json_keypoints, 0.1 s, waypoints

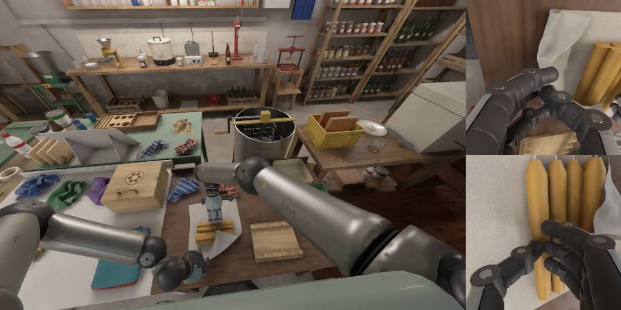R 438 43 37, -47 -2 -88, -88 -1 47, 0, tips 0 -9 145, 23 7 147, 0 7 147, -23 6 147. L 263 104 69, 23 -21 -95, 97 5 22, 0, tips 0 5 145, 23 5 144, 0 -10 150, -23 5 144. Base. Camera 135 -7 817, 68 -8 -73, -11 -99 0
{"right": {"points": [494.9, 44.6, 143.0, 446.9, 42.8, 32.6, 429.3, 42.5, 42.1], "thumb": [0.0, -8.9, 145.1], "index": [23.0, 6.8, 146.7], "middle": [0.0, 7.0, 146.9], "ring": [-23.0, 6.4, 146.8]}, "left": {"points": [235.4, 129.8, 182.5, 272.9, 105.0, 70.8, 253.4, 103.9, 66.3], "thumb": [0.0, 5.3, 145.1], "index": [23.0, 5.3, 144.3], "middle": [0.0, -10.3, 150.1], "ring": [-23.0, 5.0, 144.0]}, "base": [0.0, 0.0, 0.000]}

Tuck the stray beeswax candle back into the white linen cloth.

{"right": {"points": [493.9, 44.4, 143.4, 446.9, 42.6, 32.5, 429.2, 42.4, 41.8], "thumb": [0.0, -3.5, 142.6], "index": [23.0, 4.5, 145.7], "middle": [0.0, 3.6, 145.9], "ring": [-23.0, 4.1, 145.8]}, "left": {"points": [234.7, 128.5, 183.0, 273.2, 104.7, 71.3, 253.8, 103.7, 66.7], "thumb": [0.0, -6.6, 139.1], "index": [23.0, 5.7, 144.1], "middle": [0.0, 5.4, 143.4], "ring": [-23.0, 5.4, 143.8]}, "base": [0.7, -0.2, 0.000]}
